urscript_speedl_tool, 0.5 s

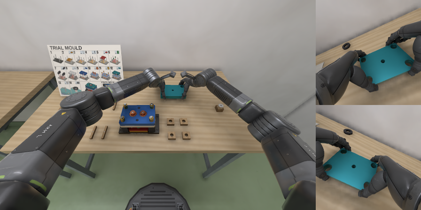R 152 501 567, -31 95 0, 0 0 100, 96, tips 15 -7 123, 21 113 119, 4 113 120, -13 110 120, -27 105 102. L 40 501 566, 30 95 0, 1 0 -100, 96, tips 15 5 124, 21 -115 118, 4 -115 119, -12 -112 119, -28 -109 99. Base. Head 0 46. Camera 527, 0 74 67, 100 0 0

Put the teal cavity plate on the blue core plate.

speedl(in_tool([0.004, 0.002, -0.013, 0.00, 0.00, 0.00]), a=5) # right
rq_move(15) # right
set_thumb([0.000, 0.000, 0.000]) # right
set_index([0.000, 0.000, 0.000]) # right
set_middle([0.000, 0.000, 0.000]) # right
set_ring([0.000, 0.000, 0.000]) # right
set_little([0.000, 0.000, 0.000]) # right
speedl(in_tool([0.005, 0.000, -0.015, 0.00, 0.00, 0.00]), a=5) # left
rq_move(16) # left
set_thumb([0.000, 0.000, 0.000]) # left
set_index([0.000, 0.000, 0.000]) # left
set_middle([0.000, 0.000, 0.000]) # left
set_ring([0.000, 0.000, 0.000]) # left
set_little([0.000, 0.000, 0.000]) # left
set_base([0.000, 0.000, 0.000])
set_head([0.00, 0.00])
